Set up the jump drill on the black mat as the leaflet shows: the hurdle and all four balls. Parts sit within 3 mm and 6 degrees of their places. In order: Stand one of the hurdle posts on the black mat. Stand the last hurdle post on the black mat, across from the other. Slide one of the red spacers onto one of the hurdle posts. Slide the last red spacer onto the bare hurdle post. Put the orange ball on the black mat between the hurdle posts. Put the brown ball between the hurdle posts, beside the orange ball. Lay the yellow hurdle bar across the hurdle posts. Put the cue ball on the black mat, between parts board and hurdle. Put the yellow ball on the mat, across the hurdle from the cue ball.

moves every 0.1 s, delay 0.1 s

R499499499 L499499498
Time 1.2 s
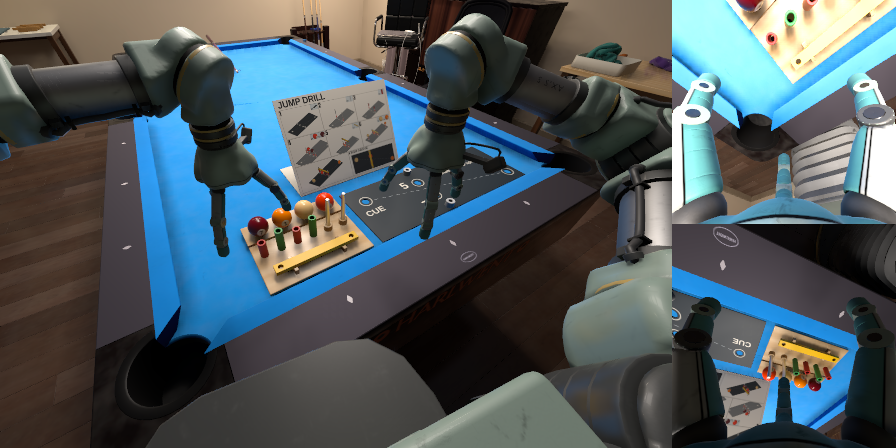C545 R542581350500600499407500463142t500418647i571541647m429541647e605543327 L458583342500600500593500537142t500582647i571459647m429459647e408524292 E478544

B499498503
B498493511
R500498498 B496486522
B494478533
B491470543
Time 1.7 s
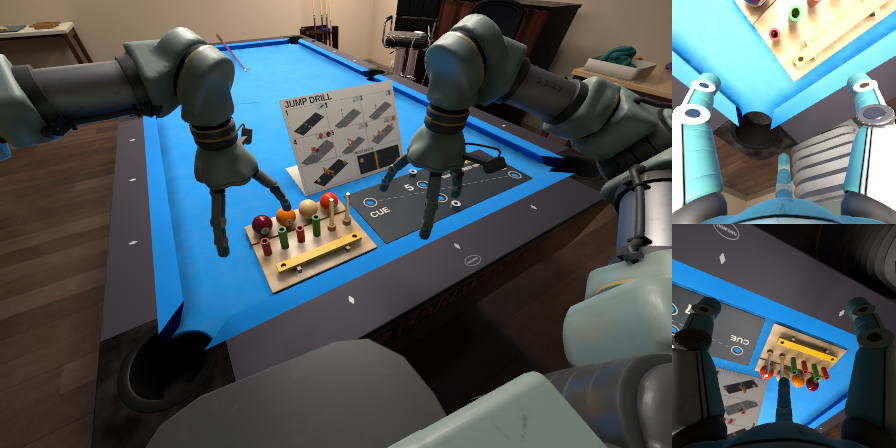C545 R542581350500600499407500463142t500418647i571541647m429541647e606543327 L458583342500600500593500537142t500582647i571459647m429459647e409523292 E478544

B490464553
L502498499 B489458562
B488453569
B487449575
B487446579
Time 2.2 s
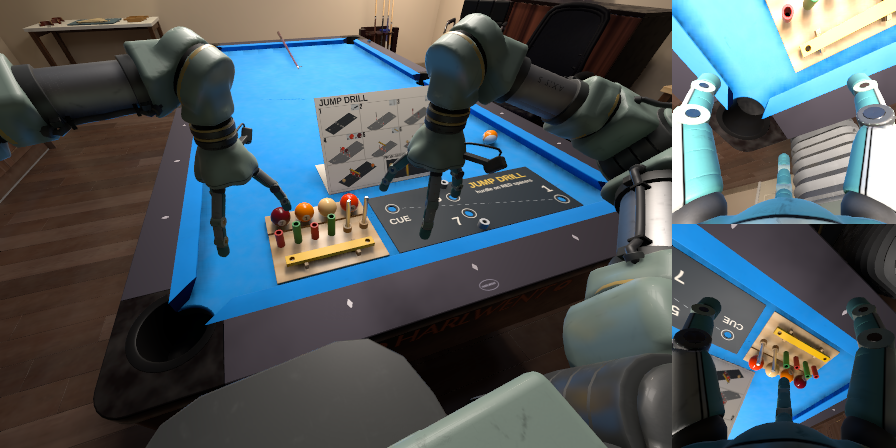C545 R542581350500600499407500463142t500418647i571541647m429541647e605543327 L458583342500600500593500537142t500582647i571459647m429459647e409523292 E478544

B487444582
B487443584
B487443585
B487444583
B487447579
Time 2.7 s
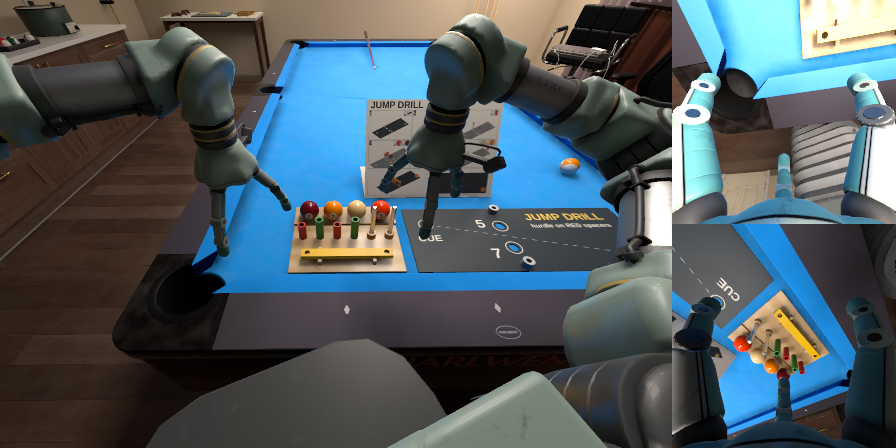C545 R542581350500600499407500463142t500418647i571541647m429541647e604543327 L457583342500600500593500537142t500582647i571459647m429459647e408524292 E478544

B487450574
B488454568
B489459561
B491465553
B492471543
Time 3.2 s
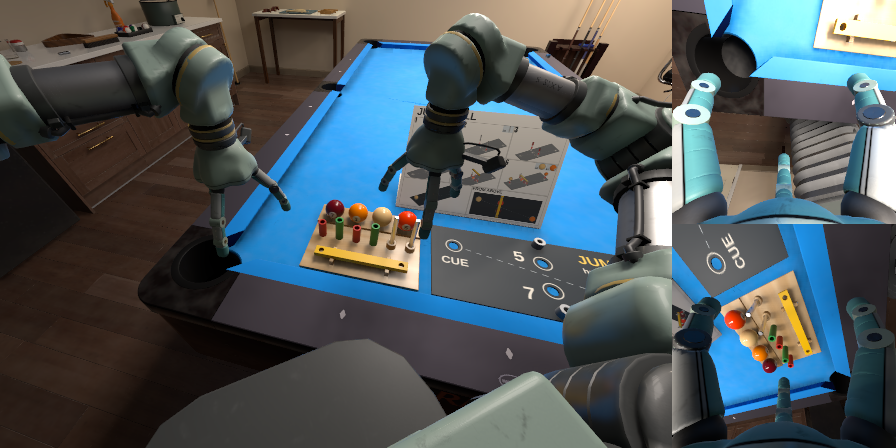C545 R541581350500600499407499463142t500418647i571541647m429541647e604543327 L457583342500600500593500537142t500582647i571459647m429459647e407524292 E478544

B494478533
B496486522
B498493510
hold
hold
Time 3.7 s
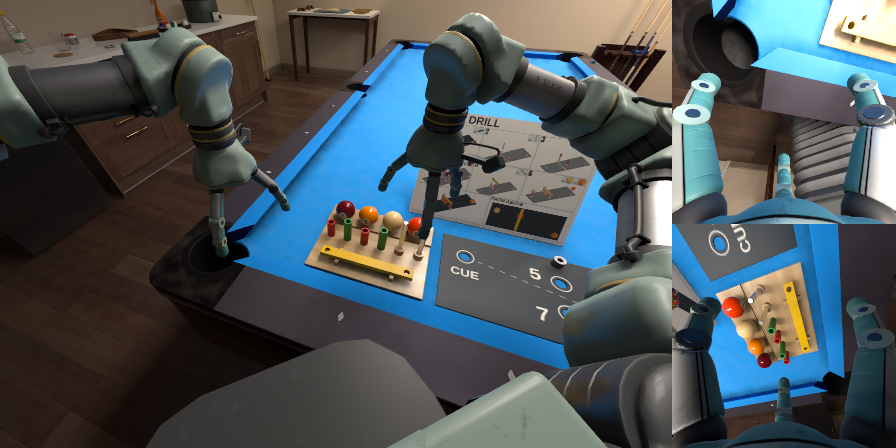C545 R541581350500600499407500463142t500418647i571541647m429541647e604543327 L457583342500600500593500537142t500582647i571459647m429459647e407524291 E478544

hold
hold
E499500
E486501
E459503
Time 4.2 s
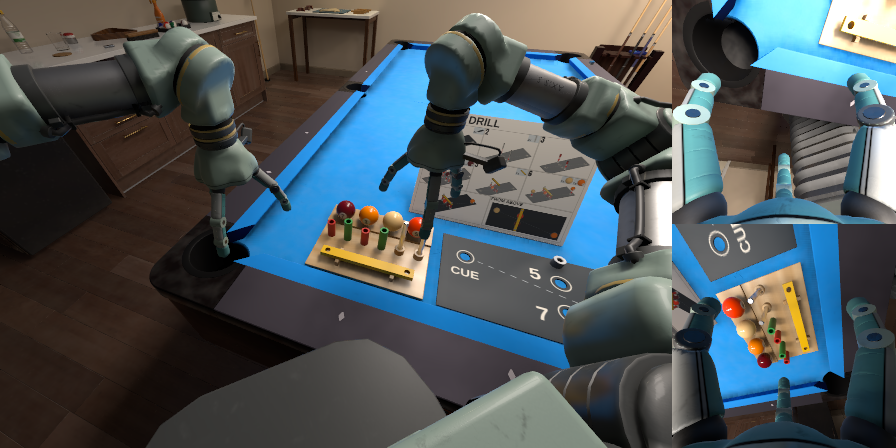C545 R541581350500600499407499463142t500418647i571541647m429541647e604543328 L456583342500600500593500538142t500582647i571459647m429459647e408523291 E478544

E424505
E395507
E382508
E388507
E414506
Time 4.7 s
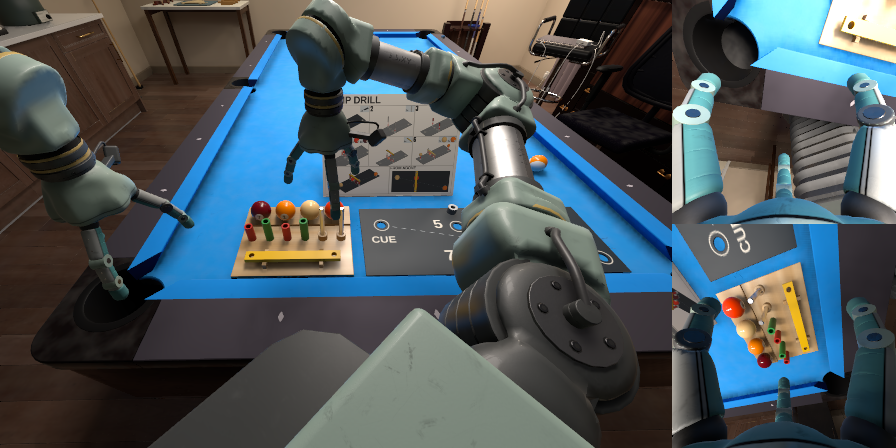C547 R481580356500600499435500424142t500418647i571541647m429541647e547542365 L410582309500600500565500576142t500582647i571459647m429459647e391523241 E450546

hold
hold
hold
hold
hold
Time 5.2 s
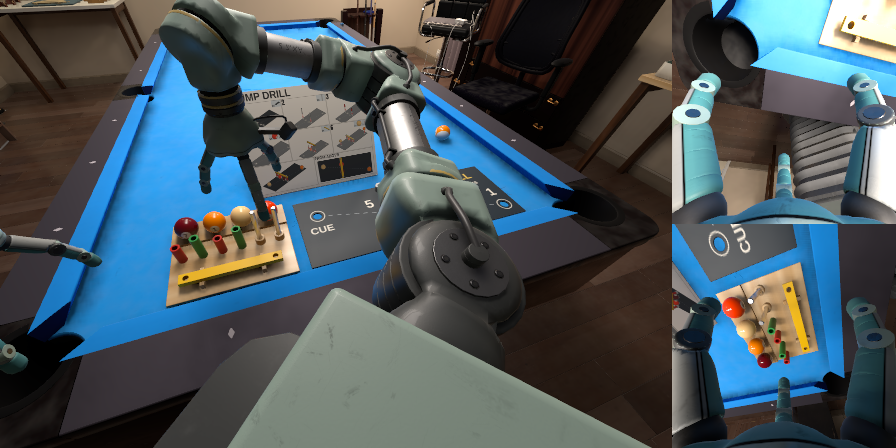C547 R459580350500600499450500414142t500418647i571541647m429541647e523542371 L398582292500600500550500587142t500582647i571459647m429459647e391523222 E440547

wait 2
R502504504500502500500t500507500i494497500m506497500 L499499488
R503511511500505500500t500512500i490494500m510494500 L498499475
R506523522500509500500t500511500i490494500m510494500 L495499458
R508531529501512500500t500509499i491495499m509495499 L494498445
R509533531501512500500t500506500i491495500m509495500 L493498437
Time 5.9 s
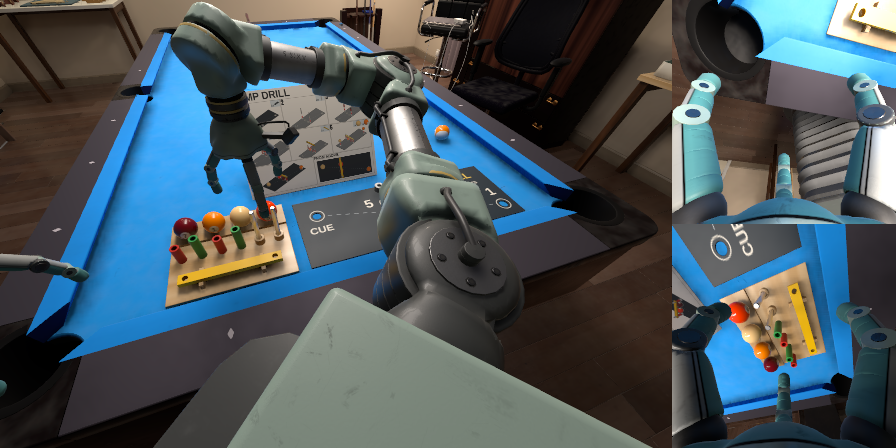C547 R461587357500600499443499418122t500431647i559534647m441534647e527546372 L397582281500600500550500587142t500582647i571459647m429459647e387522211 E440547

R509530529501511500500t500505500i490495500m510495500 L494498434
R507524521501508500500t500505500i490494500m510494500 L494499434
R504519514501506500500t500507500i490494500m510494500 L493499434
R502513507t500508500i490494500m510494500 L493499434
R501509503t500508500i490494500m510494500 L493499434
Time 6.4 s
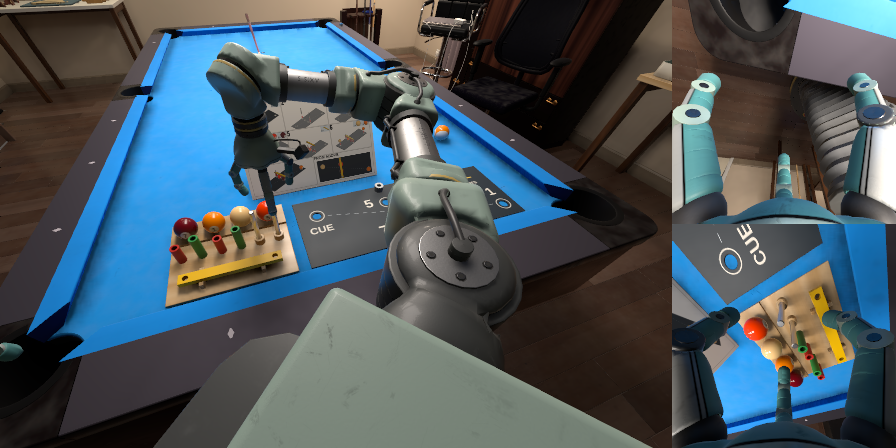C547 R463597366500600500433500425093t500441647i545526647m455526647e532551372 L393582254500600500550500587142t500582647i571459647m429459647e383523184 E440547

R501506500t500508500i490494500m510494500 L493499434
R501504499t500508500i490494500m510494500 L493499437
R501502499t500509500i490494500m510494500 L495499445
R500501499t500510500i489494500m511494500 L496499457
Rt500512500i489494500m511494500 L498499474
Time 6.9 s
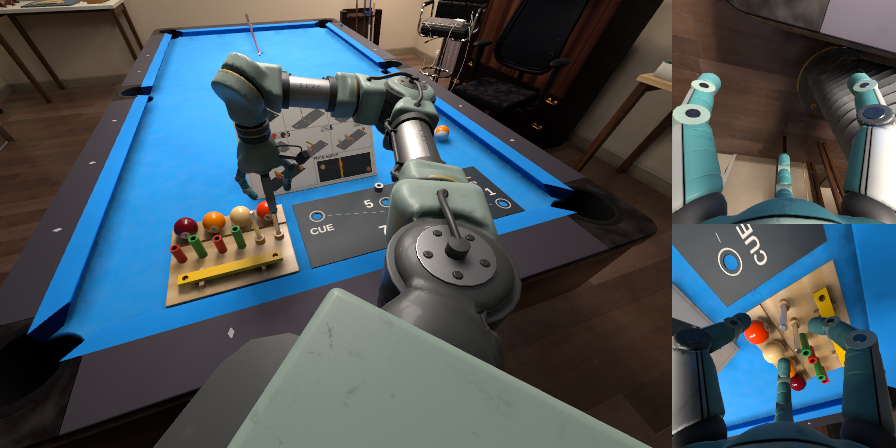C547 R463600367500600500433501426062t500454647i531518647m469518647e533552372 L391582230500600500550500587142t500582647i571459647m429459647e387525159 E440547

Rt500512500i489494500m511494500
Rt500512500i491494500m509494500
Rt500512500i495497500m505497500
Rt500513500i496498500m504498500
Rt500502499i497498499m503498499
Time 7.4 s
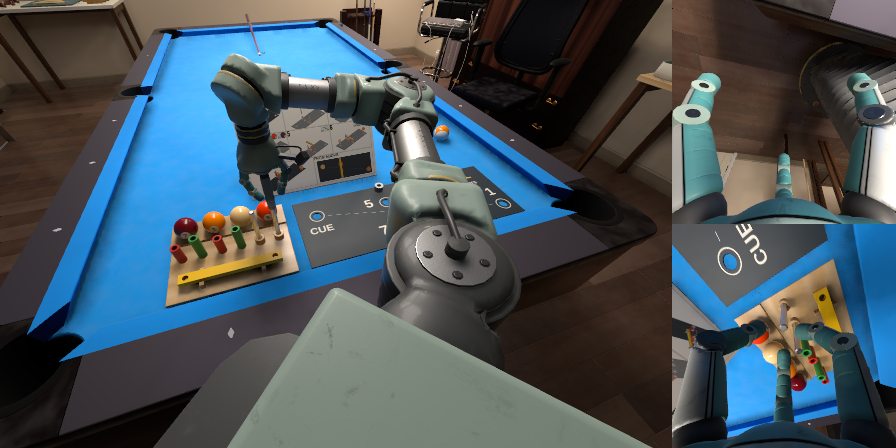C547 R463600367501600500433501426033t500472647i519511647m481511647e532552372 L390582227500600500550500587142t500582647i571459647m429459647e388525156 E440547

Rt500504498i492496497m508496497
Rt500501499i499499499m501499499
R501497498t500507499i495497498m505497498 L501498498
Rt500510498i492495496m508495496
Rt500511496i489494494m511494494
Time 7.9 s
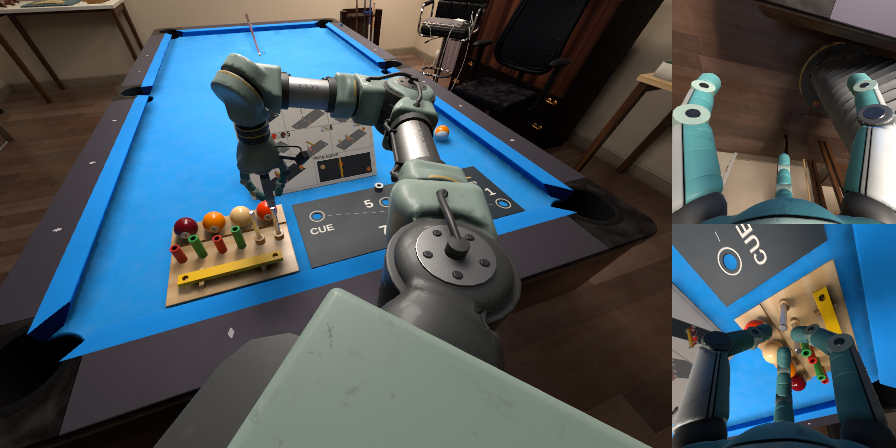C547 R463600366500600500433501426018t500479645i513507644m487507644e532552372 L390582227500600500550500587142t500582647i571459647m429459647e388525156 E440547

Rt500498501i505503502m495503502
Rt500496503
hold
hold
R501506500499501501500
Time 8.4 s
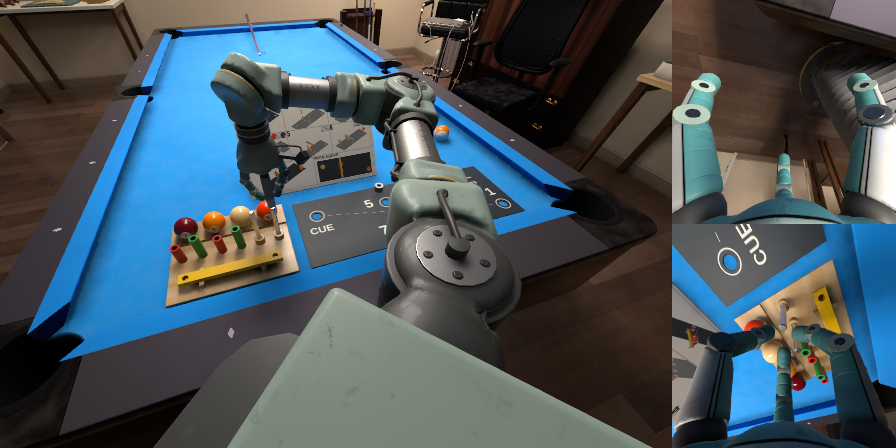C547 R463600366500600500433501426024t500479647i517510646m483510646e532552372 L390582227500600500550500587142t500582647i571459647m429459647e388525156 E440547

R501514500
R501526500
R501534500
R501539499
R501539499
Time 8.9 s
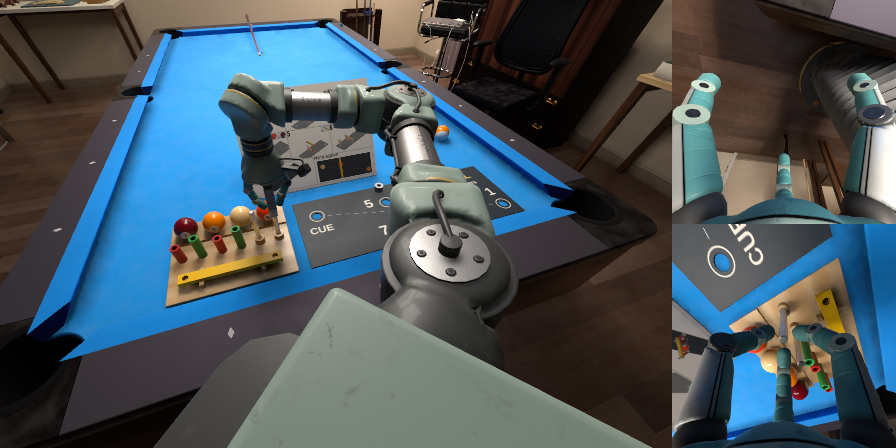C547 R463611367500600499433499426025t500479647i518510646m482510646e534556372 L390582227500600500550500587142t500582647i571459647m429459647e388525156 E440547

R501533499
R500525499
R500514499
hold
hold
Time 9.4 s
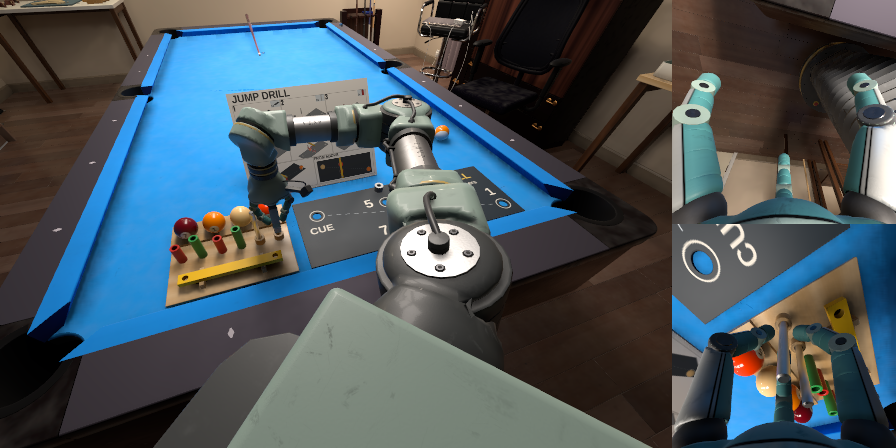C547 R463621367500600499433499426025t500479647i518510646m482510646e534560371 L390582227500600500550500587142t500582647i571459647m429459647e388525156 E440547

hold
Rt500505500i497498500m503498500
Ri496498500m504498500
Rt500505500
Rt500506500i496498500m504498500
Rt500505500i496498500m504498500
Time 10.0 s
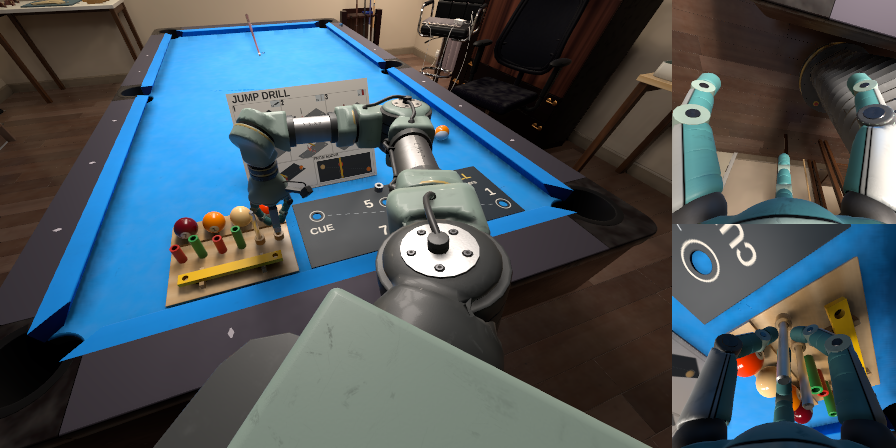C547 R463621367500600500433499426016t500485647i514508646m486508646e534560371 L390582227500600500550500587142t500582647i571459647m429459647e388525156 E440547

Rt500505500i496498500m504498500
Rt500506500i496497500m504497500
Rt500502500i500499500m500499500
Rt500504497i496497497m505497497
Rt500506495i491495494m509495494
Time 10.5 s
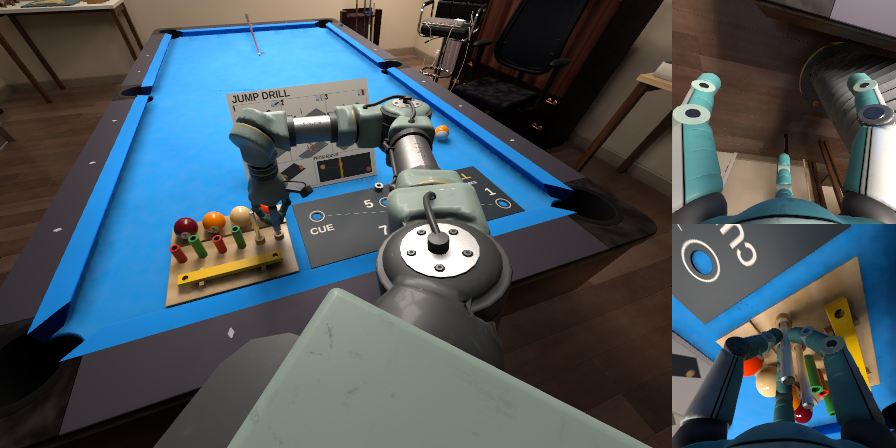C547 R463621367500600500433499426009t500489647i512507647m488507647e534560371 L390582227500600500550500587142t500582647i571459647m429459647e388525156 E440547

R501497499t500509495i488494493m512493493
R501489499t500508496i489495494m511494494
R501479499
R502466500
R505457502500499500500
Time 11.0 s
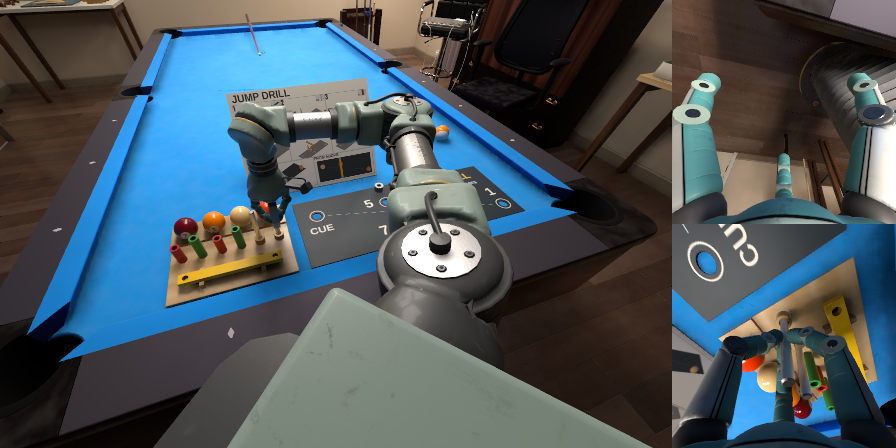C547 R464616367500600500432499426007t500490646i511506646m489506646e534558371 L390582227500600500550500587142t500582647i571459647m429459647e388525156 E440547

R513454508500497500500
R524457515500495500500
R538469524500492500500
R548482532500490500500
R555493537500489500500
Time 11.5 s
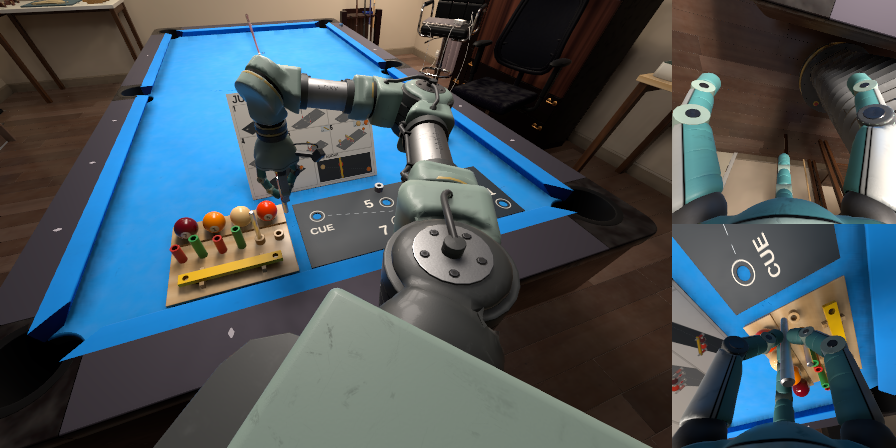C547 R474601374499600499439499421007t500490646i511506646m489506646e545552370 L390582227500600500550500587142t500582647i571459647m429459647e388525156 E440547

R558498539500488499500
R558501539500488499500
R558502539501488499500
R558502539501488500500
R558501539501488500500
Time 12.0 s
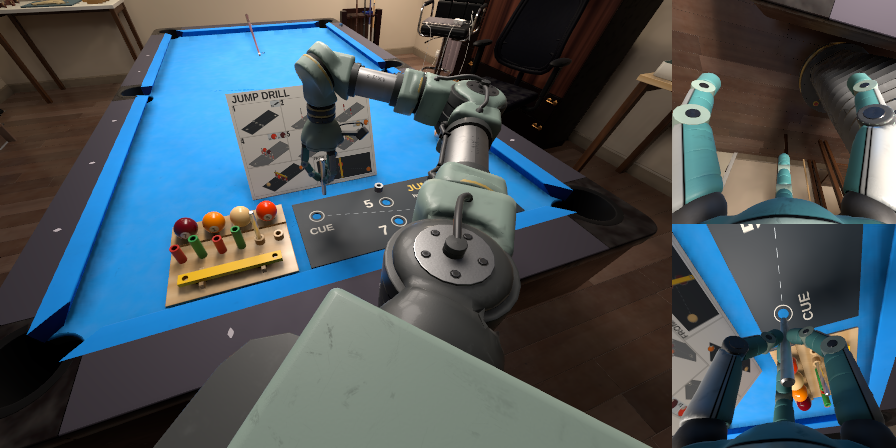C547 R498601391500600499453499412007t500490646i511506646m489506646e563551364 L390582227500600500550500587142t500582647i571459647m429459647e388525156 E440547

R558501539500488500500
R558501539500488500500
R558501539501488500500
R557501538501488500500e513500493
R552503534501489499500e507501497
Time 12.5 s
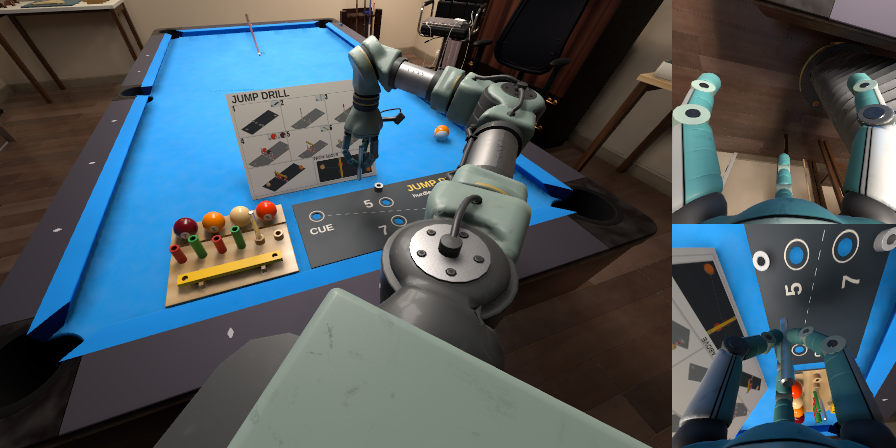C547 R523602408499600499469499405007t500490646i511506646m489506646e572550358 L390582227500600500550500587142t500582647i571459647m429459647e388525156 E440547

R545506529501490499500e504503499
R531511520501493499500
R519514512501495500500
R509514505
R504511501
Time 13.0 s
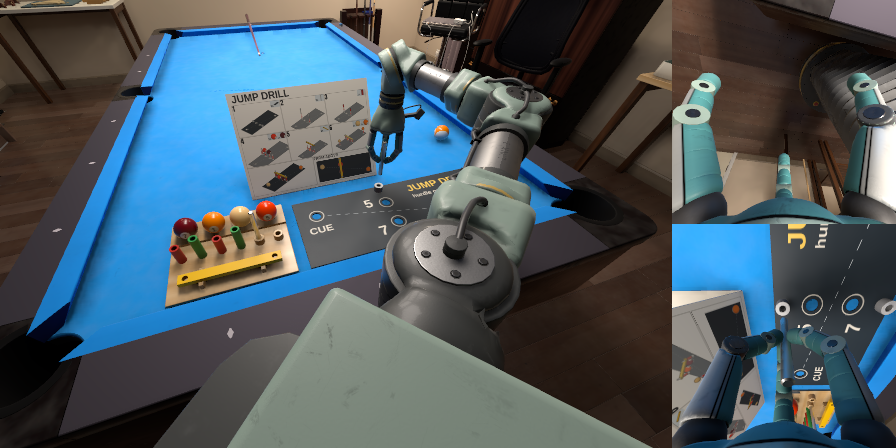C547 R536608417500600499479499402007t500490646i511506646m489506646e574551357 L390582227500600500550500587142t500582647i571459647m429459647e388525156 E440547

R501507499
R500504499
R500502499
R500501499i489496495m511495494
hold
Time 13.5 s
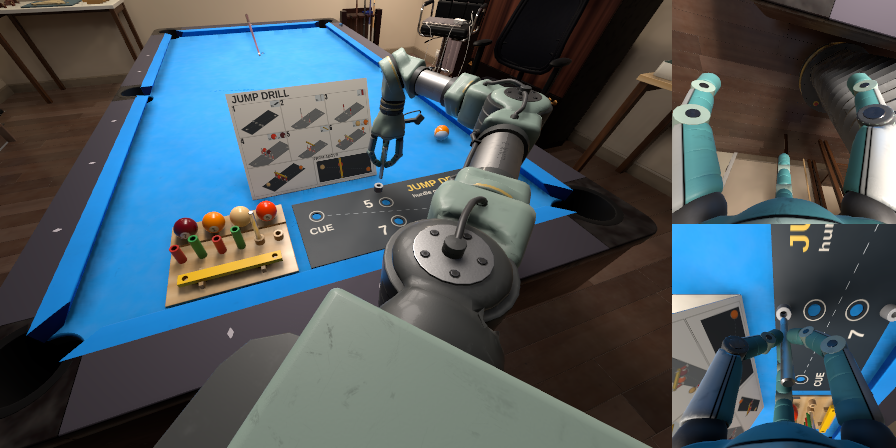C547 R536610417500600500479500402007t500490646i511506646m489506646e574551357 L390582226500600500550500587142t500582647i571459647m429459647e388525156 E440547

hold
hold
R500503499498500500500
R500509500497500501500
R500515501497500501500
R500518500
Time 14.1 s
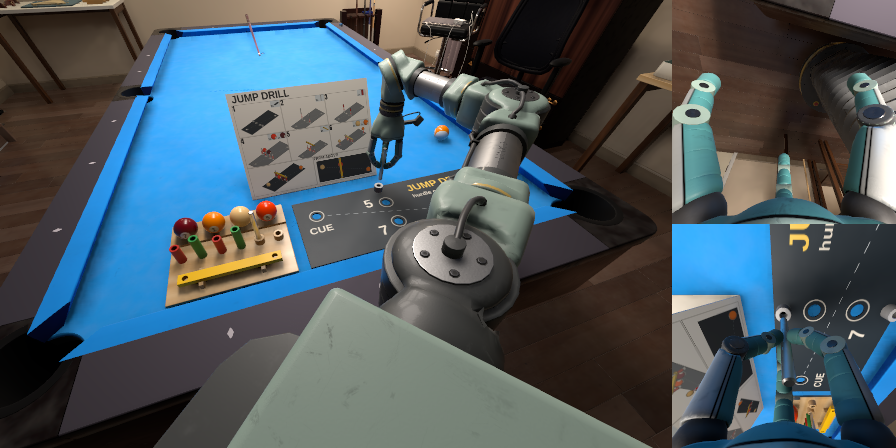C547 R536613417499600497479497402007t500491646i510507646m489506646e572551358 L390582227500600500550500587142t500582647i571459647m429459647e388525156 E440547

R500518499499500500500
R501516498
R500514499
R500513499
R500509499
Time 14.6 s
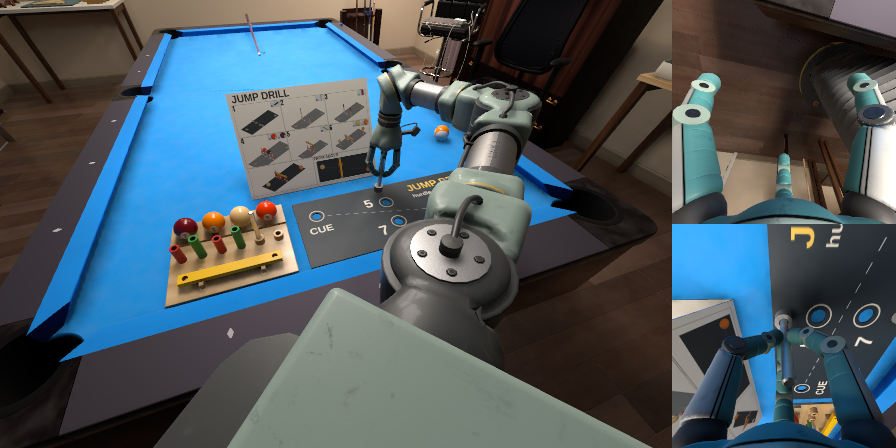C547 R536620418499600496479496402007t500491646i510507646m489506646e571552359 L390582227500600500550500587142t500582647i571459647m429459647e388525156 E440547

hold
hold
hold
Rt500505498i492496496m509497496
Rt500502500i497499499m503499499
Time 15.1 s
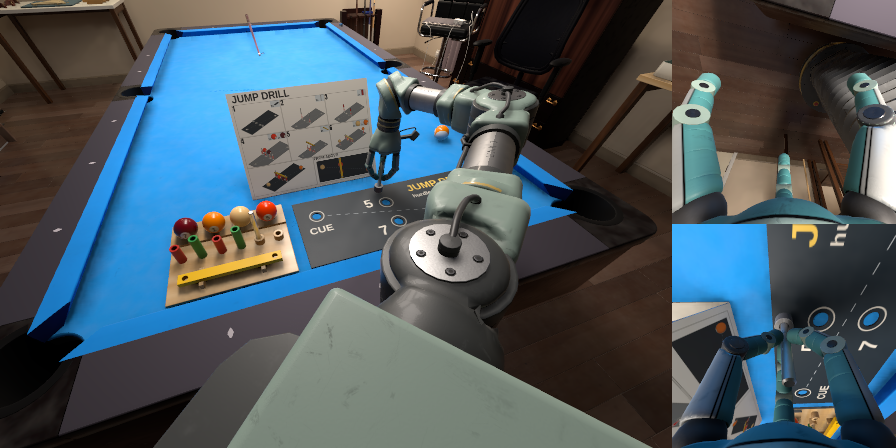C547 R536622418499600496479496402007t500490646i510507646m489507646e571552359 L390582227500600500550500587142t500582647i571459647m429459647e388525156 E440547

Rt500499500i501500500m499500500
Rt500498500i502501500m498501500
Rt500496500i503502500m497502500
Rt500496500i504502500m497502500
Rt500492500i506504500m494503500
Rt500493500i504502500m496502500
